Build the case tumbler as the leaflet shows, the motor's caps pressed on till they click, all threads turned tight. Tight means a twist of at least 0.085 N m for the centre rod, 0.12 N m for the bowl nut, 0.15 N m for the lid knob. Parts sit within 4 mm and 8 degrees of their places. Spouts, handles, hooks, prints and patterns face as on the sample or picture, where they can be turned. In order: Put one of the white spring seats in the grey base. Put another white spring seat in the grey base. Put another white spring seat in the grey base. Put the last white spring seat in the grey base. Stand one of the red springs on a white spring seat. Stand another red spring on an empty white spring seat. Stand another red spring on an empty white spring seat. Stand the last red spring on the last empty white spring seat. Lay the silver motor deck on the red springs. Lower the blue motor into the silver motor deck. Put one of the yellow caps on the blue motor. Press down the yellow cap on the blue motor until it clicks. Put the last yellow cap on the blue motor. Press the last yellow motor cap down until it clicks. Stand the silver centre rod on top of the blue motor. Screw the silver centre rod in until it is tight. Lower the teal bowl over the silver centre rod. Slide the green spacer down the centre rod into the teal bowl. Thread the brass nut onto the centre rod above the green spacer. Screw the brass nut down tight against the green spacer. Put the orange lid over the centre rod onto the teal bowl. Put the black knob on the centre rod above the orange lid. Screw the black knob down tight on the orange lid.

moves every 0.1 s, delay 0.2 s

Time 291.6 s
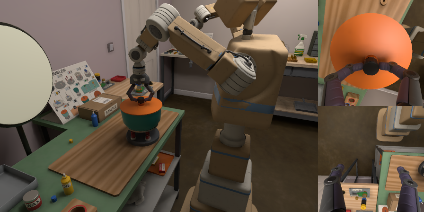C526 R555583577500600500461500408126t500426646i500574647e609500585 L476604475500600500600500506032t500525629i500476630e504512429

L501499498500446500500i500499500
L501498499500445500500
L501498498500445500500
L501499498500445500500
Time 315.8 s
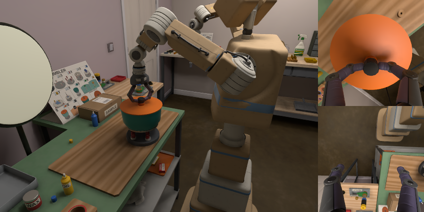C526 R555583577500600500461500408126t500426646i500574647e609500585 L476604476500600500589500545028t500522630i500478630e503514429

Lt500503500i500497500
L501499497501501500500t500506500i500495500
Lt500513504i500483509
L501498498t500515511i500477516
L501492499t500518515i500484514
L502483498t500511511i500491507
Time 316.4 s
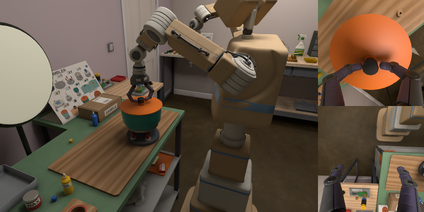C526 R555583577500600500461500408126t500426646i500574647e609500585 L476604475500600500590500544048t500532633i500468636e502513428

L506474496500498500500i500499502
L512469493500495500500
L525472488500490500500
L536478483499486500500
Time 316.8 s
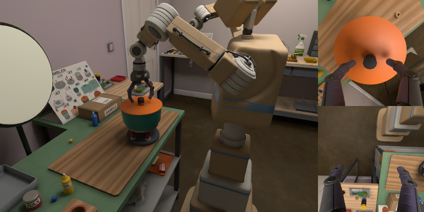C526 R555583577500600500461500408126t500426646i500574647e609500585 L478596475500600500589500546075t500545646i500454646e505507425

L538483483499486499500
L533487485500488499500
L522492489500491499500
L514495492500494499500
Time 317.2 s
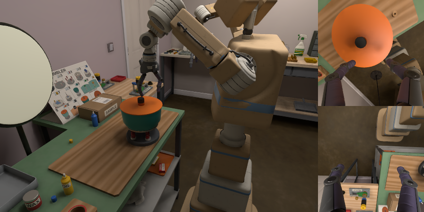C526 R555583577500600500461500408126t500426646i500574647e609500585 L492587469499600500579500562075t500546646i500454646e507501415

L508497496
hold
hold
hold
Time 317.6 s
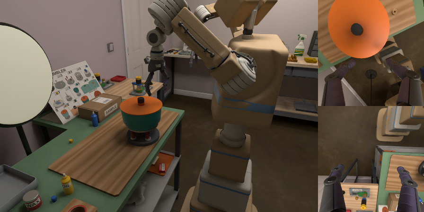C526 R555583577500600500461500408126t500426646i500574647e609500585 L497586467500600500574500567075t500546646i500454646e507500413

hold
hold
hold
hold
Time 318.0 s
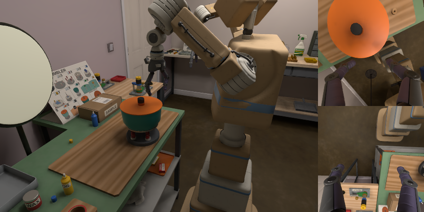C526 R555583577500600500461500408126t500426646i500574647e609500585 L497586467500600500574500567075t500546646i500454646e507500413

hold
hold
hold
hold
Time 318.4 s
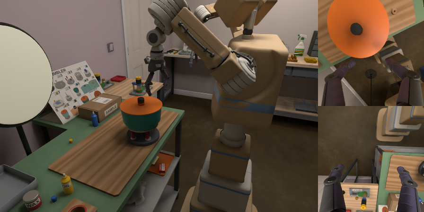C526 R555583577500600500461500408126t500426646i500574647e609500585 L497586467500600500574500567075t500546646i500454646e507500413

done
